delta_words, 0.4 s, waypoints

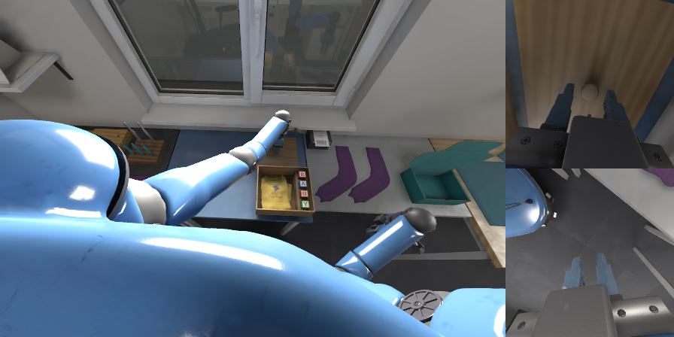R 509 753 110, 0 100 0, 75 0 66, 22. L 130 773 550, 0 100 0, 5 0 100, 46. Base. Camera 819, 0 88 48, 100 0 0

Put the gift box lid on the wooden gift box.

R right 0 L right 1 down 19 away 1 tipaway 0 close 13 B500500500
